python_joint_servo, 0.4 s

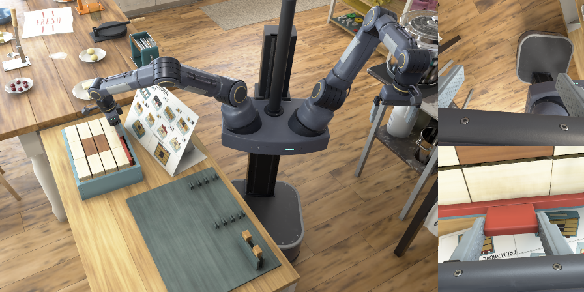R joints 42 40 -63 75 32 73 -37, 139 -671 167, -9 16 -98, -89 -46 1, 59. L joints 0 -1 0 84 -20 97 -2, 363 329 456, 0 0 -100, 0 -100 0, 110. Torso joints 573. Base. Camera 1408 -217 1314, -72 -1 -70, -4 100 2
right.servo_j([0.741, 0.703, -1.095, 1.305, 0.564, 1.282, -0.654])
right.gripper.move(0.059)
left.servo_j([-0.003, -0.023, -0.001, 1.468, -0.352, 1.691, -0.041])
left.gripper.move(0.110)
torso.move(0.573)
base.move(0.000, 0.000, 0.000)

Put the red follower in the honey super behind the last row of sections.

right.servo_j([0.771, 0.764, -1.076, 1.320, 0.627, 1.229, -0.688])
right.gripper.move(0.078)
